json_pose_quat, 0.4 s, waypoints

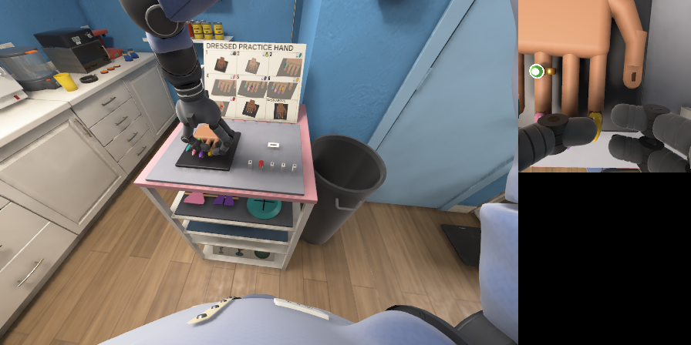R 545 159 75, 6 -6 -100, -8 -99 6, 11, tips 0 -18 158, 15 15 160, -15 15 160. Camera 134 0 431, 67 2 -74, 3 -100 0
{"arm": {"position": [0.545, 0.159, 0.075], "rotation": [0.030, 0.998, -0.041, 0.033], "gripper": 0.011, "thumb": [0.000, -0.018, 0.158], "index": [0.015, 0.015, 0.160], "middle": [-0.015, 0.015, 0.160]}}

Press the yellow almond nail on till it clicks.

{"arm": {"position": [0.546, 0.158, 0.061], "rotation": [0.043, 0.998, -0.040, 0.034], "thumb": [0.000, -0.017, 0.159], "middle": [-0.015, 0.016, 0.160]}}
